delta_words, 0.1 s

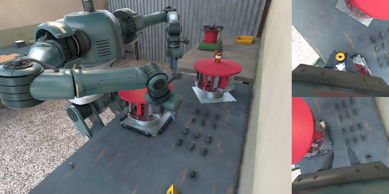R 59 389 507, 23 90 37, 82 2 -57, 42. L 131 379 907, 0 100 0, 28 0 -96, 27. Base. Camera 561, -3 52 85, 100 6 0

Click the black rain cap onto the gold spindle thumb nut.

R right 26 down 36 near 48 tipnear 1 cw 6 L left 26 up 39 near 45 ccw 3 close 27 B500500500
